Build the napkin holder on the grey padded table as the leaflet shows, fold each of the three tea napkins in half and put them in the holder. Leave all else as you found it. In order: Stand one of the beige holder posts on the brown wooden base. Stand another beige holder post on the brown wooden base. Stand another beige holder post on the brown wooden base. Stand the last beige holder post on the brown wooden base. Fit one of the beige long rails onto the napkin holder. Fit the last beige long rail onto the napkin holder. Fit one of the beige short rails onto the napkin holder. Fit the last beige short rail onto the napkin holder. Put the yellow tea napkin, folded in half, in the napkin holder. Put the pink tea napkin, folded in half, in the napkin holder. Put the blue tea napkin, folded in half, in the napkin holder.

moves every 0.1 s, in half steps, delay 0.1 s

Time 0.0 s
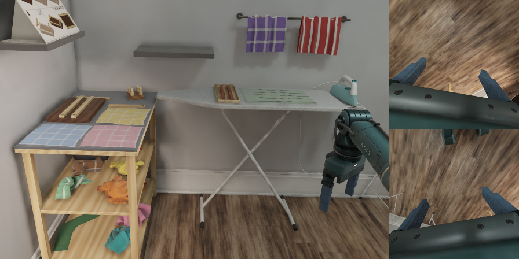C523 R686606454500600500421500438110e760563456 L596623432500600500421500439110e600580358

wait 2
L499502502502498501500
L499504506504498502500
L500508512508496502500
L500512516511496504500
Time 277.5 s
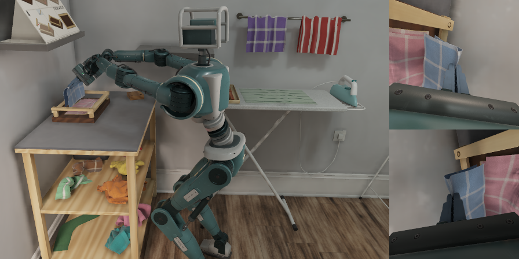C523 R339625721423564500564577500002e457589721 L339623681424565501435424500002e425593619

hold
hold
hold
hold
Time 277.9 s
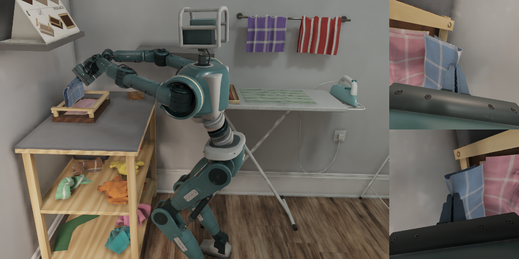C523 R340625721423564500564577500002e457589721 L339623681424565501435424500002e425593619

R500502500
R498504499 L498504499501500503500
R497508501499500502500 L498508499
R496510500 L496512500499500502500
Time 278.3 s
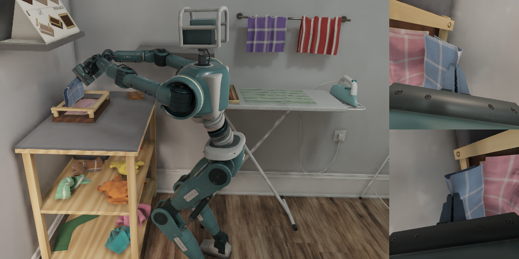C523 R340625721423564500564577500002e457589721 L339624681423564501436423500002e425593619

R496514500501500503500 L495512502498500504500
R491512500500500504500 L493512501500500504500
R487510499499500506500 L487508499502500505500
R485508499501500507500 L485506499501500507500
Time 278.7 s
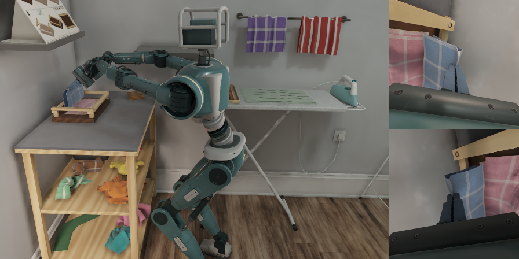C523 R338628721422563500563578499002e456591721 L338626681422562501438422500002e425595619

R484506500502500505500 L486508501499500506500
R486506501500500504500 L487508499500500504500
R493510501 L493508501
R498512499 L498512499
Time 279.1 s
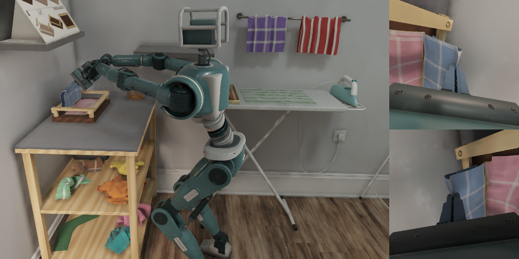C523 R335629721420560500560580500002e454594718 L335628681419559501441419500002e426597622

R506510501 L504512500
R511512501501500498500 L511512501499500497500
R515510501500500496500 L516512500500500496500
R518510501501500494500 L518512501500500496500
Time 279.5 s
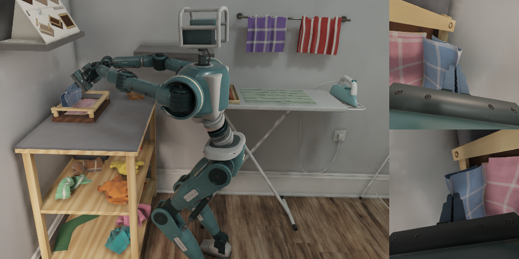C523 R336632721420560500560580500002e455595720 L336630681420559501441420500002e425598620

R518512501500500496500 L517510498500500496500
R518514501498500495500 L521512500499500493500e492490489
R520514502499500493500 L521514500499500493500
R521516500501500494500 L520516502499500493500
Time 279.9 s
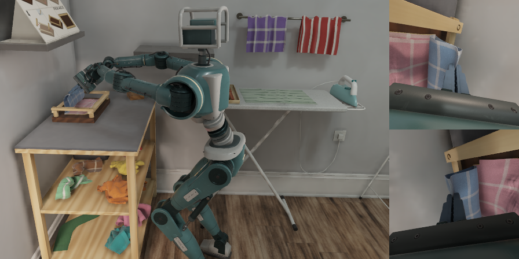C523 R339634721422562500562578500002e458593724 L339633680421562501438421500002e423597617

R521518500501500494500 L518516501501500494500
R521518500499500493500 L520518502501500494500
R519516499499500493500 L519518499499500493500
R518516501499500493500e510490508 L521518500499500493500
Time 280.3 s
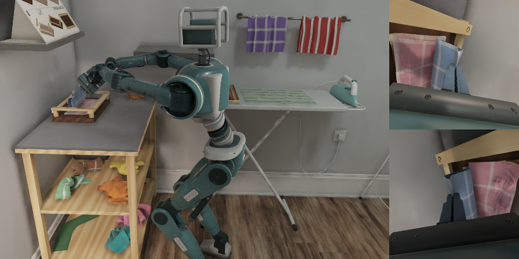C523 R344638721425567500567575500002e460592727 L344637681425566501434425500002e422597614

R521518500499500493500 L521516500499500493500
R521516500501500494500 L521516500501500494500
R521518500501500494500 L521518500501500494500
R521518500499500493500 L521518500499500493500
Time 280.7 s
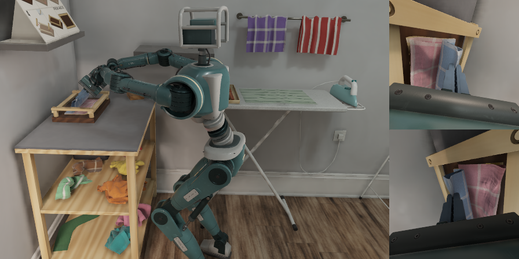C523 R349642721429570500570571500002e462590729 L348640680428570501430428500002e420597612

R521516500499500493500 L520516502499500493500
R520516502501500494500 L520516502501500494500
R519516499500500496500 L521516500501500494500
R519516499498500495500 L519516499498500495500
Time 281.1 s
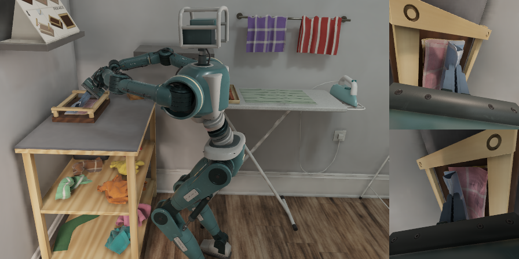C523 R353646721432574500574568500002e463589731 L353644681432573501427432500002e420598611

R518514501498500495500 L519514499498500495500
R515512501500500496500 L515512501500500496500
R512508500502500496500 L511510501
R507506499 L507506499501500498500
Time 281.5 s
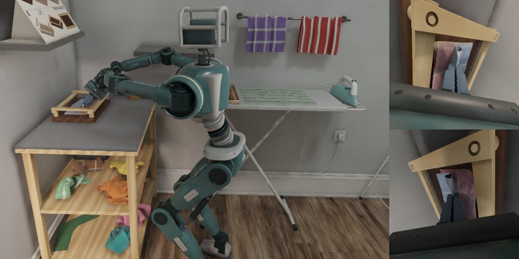C523 R357649721435576500576565499002e465589733 L357647680435576500424435501002e419599610

hold
hold
hold
L500500500
R500500500500500500520 L500500500500500500520
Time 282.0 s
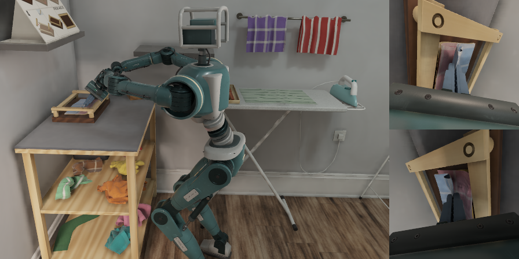C523 R358649721436576500576564500002e465589733 L357648680435576501424435500002e419599609

hold
hold
hold
hold
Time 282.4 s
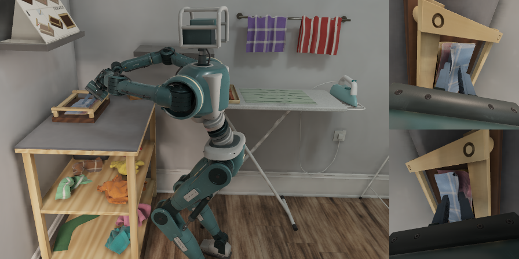C523 R358649721436576500576564500022e465589733 L357648680435576501424435500022e419599609

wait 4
R503498499 L502498501
R504494500 L504496500
R507490499 L507492499
R510488499 L509488500
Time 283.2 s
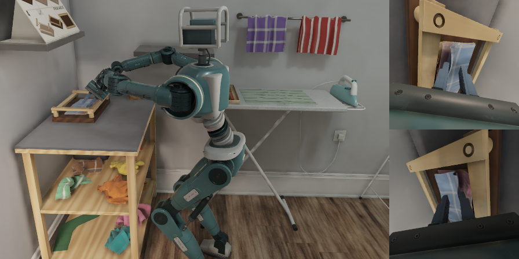C523 R358648721436576500576564500022e466588734 L358647680435576501424435500022e419599609

R513486501 L513482501
R517480502 L518478501
R521476500 L521476500e498478495
R522472498 L522474501
